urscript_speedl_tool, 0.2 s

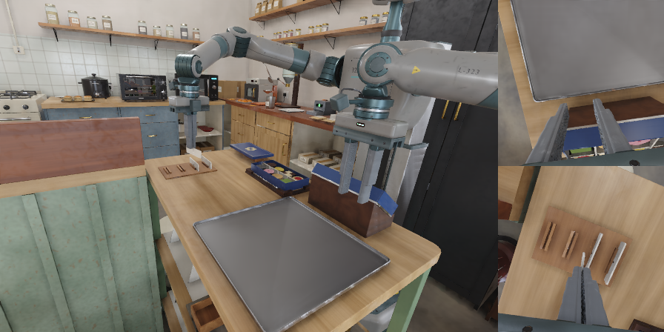R -196 241 834, -1 100 0, 71 1 70, 2. L 241 232 479, 0 100 0, -52 0 86, 39. Base. Camera 345, 2 35 94, 100 -5 0

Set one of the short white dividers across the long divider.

speedl(in_tool([-0.165, 0.073, -0.002, -0.02, -0.03, -0.68]), a=5) # right
rq_move(255) # right
speedl(in_tool([0.000, 0.000, 0.000, 0.00, 0.00, 0.00]), a=5) # left
rq_move(177) # left
set_base([0.000, 0.000, 0.00])
